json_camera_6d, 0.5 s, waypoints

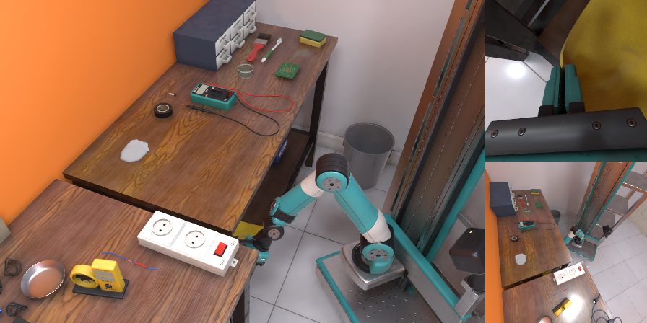R 1 366 1491, -55 76 35, -44 -62 65, 4. Camera 1632, -1 -72 -70
{"arm": {"position": [0.001, 0.366, 1.491], "rotation": [-0.708, -0.198, -0.677, -0.444, -0.620, 0.646], "gripper": 0.004}}

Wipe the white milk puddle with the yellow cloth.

{"arm": {"position": [0.071, 0.325, 1.418], "rotation": [-0.689, -0.170, -0.704, -0.505, -0.584, 0.635], "gripper": 0.002}}
